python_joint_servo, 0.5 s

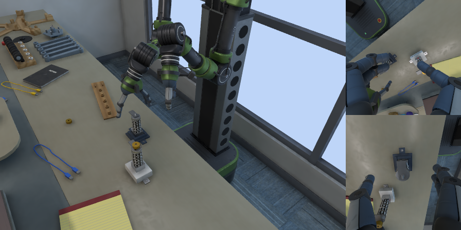R joints -45 18 93 -27 -81 -140, 498 124 148, 0 0 -100, -100 -3 0, 126, tips 0 -73 146, 12 70 148, -12 70 148. L joints 5 3 135 -28 -106 -150, 443 302 262, 0 0 -100, 64 77 0, 55, tips 0 37 134, 12 -35 135, -12 -36 135. Torso joints 636. Base. Camera 908 947 848, -46 -62 -63, -81 59 1
right.servo_j([-0.781, 0.320, 1.620, -0.463, -1.412, -2.439])
right.gripper.move(0.126)
right.move_thumb(0.000, -0.073, 0.146)
right.move_index(0.012, 0.070, 0.148)
right.move_middle(-0.012, 0.070, 0.148)
left.servo_j([0.082, 0.059, 2.353, -0.497, -1.846, -2.619])
left.gripper.move(0.055)
left.move_thumb(0.000, 0.037, 0.134)
left.move_index(0.012, -0.035, 0.135)
left.move_middle(-0.012, -0.036, 0.135)
torso.move(0.636)
base.move(0.000, 0.000, 0.000)

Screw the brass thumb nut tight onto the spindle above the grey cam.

right.servo_j([-0.755, 0.319, 1.651, -0.457, -1.437, -2.460])
right.gripper.move(0.108)
right.move_thumb(0.000, -0.062, 0.146)
right.move_index(0.012, 0.062, 0.147)
right.move_middle(-0.012, 0.062, 0.147)
